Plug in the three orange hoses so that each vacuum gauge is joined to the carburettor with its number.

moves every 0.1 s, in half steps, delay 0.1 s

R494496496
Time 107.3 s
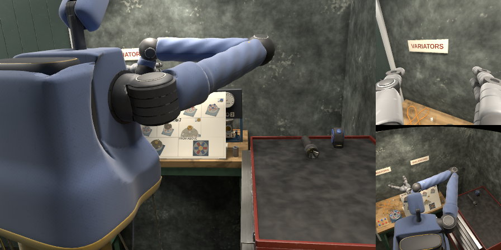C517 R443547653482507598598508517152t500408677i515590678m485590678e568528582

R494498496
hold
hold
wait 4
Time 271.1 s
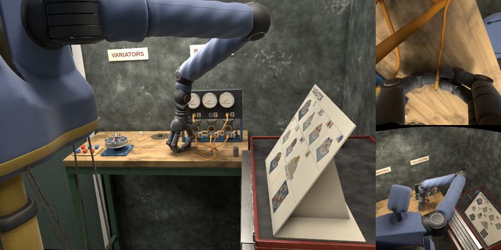C517 R484641615491599509427500432004t500484658i515510658m485512660e552500536

Ri500497501
Ri500497501
Ri500497501
Ri500497501
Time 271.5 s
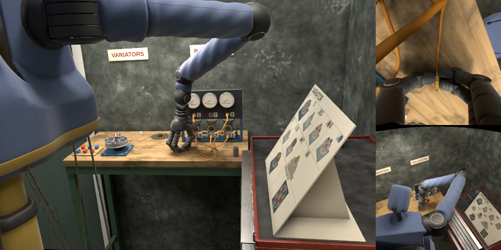C517 R484641615491599509427500432004t500483658i515507659m485512660e552500536

Ri500497501
Ri500497501
Rt500502500i500501501
Rt500504499i500500501m500498499
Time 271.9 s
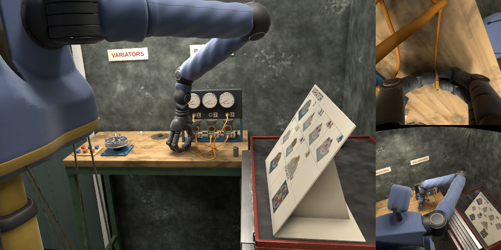C517 R484641615491599509427500432003t500483659i515505659m485512660e552500536

R498500499t500505498i500499500m500497499
R498494499t500505498
R498486499i500497499m500496498
R497478500t500505498m500495498
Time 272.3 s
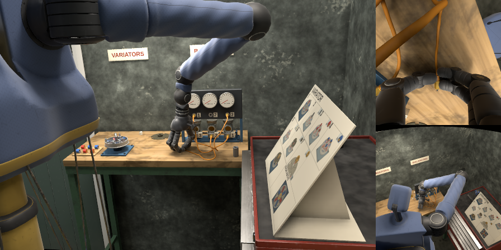C517 R484641615491599509427500432001t500485658i515507660m485512660e552500536

R496472499t500503499i500497499m500496499
R497468497t500502499i500498499m500498499
R498470499m500498499
R497482500
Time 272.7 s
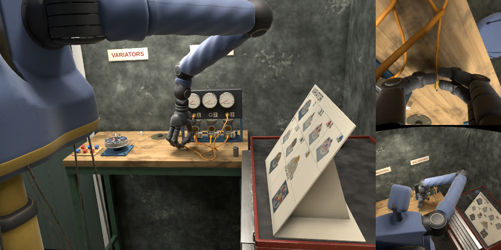C517 R484635615491599510427500432001t500486658i515507660m485511660e553497535

Rm500497499
hold
hold
R503472497506506492500t500503498i500497498m500497498e504478495
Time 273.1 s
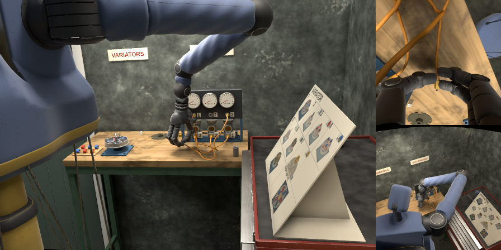C517 R484634615491599510427500432001t500485658i515507660m485511661e554496534

R509444495513514485500t500507497i500494497m500494497
R511432493514520483500t500510494i500491495m500491495
R511432493514528486500t500511494
R514430496516532490500i500491495m500490495
